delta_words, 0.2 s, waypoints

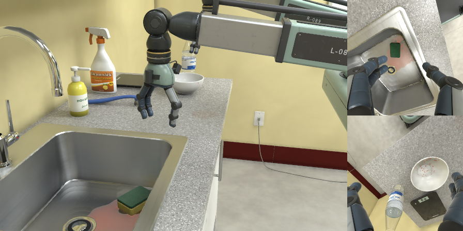R 144 299 1468, 1 100 0, -67 1 -74, 126, tips 0 -96 131, 12 95 133, -12 95 133. L -37 354 870, 0 100 0, 74 0 -67, 74, tips 0 46 145, 12 -45 147, -12 -45 147. Camera 1383, 0 37 93, 100 0 0

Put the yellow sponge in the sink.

R right 0t500500500i500501499m500500500 L right 6 up 4 near 1 tipaway 0t500500500i500500499m500500500
